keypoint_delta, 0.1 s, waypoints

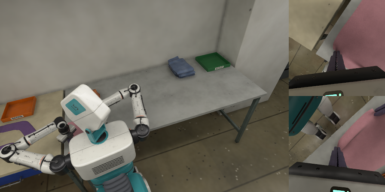R -397 1088 812, 0 100 0, -85 0 53, 2. L -612 1122 741, -1 100 0, 46 1 89, 3. Base. Camera 1936, -5 67 74, 100 8 0

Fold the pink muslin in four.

R500501500496499502504499498 L500503500503500504498500496 B499500500
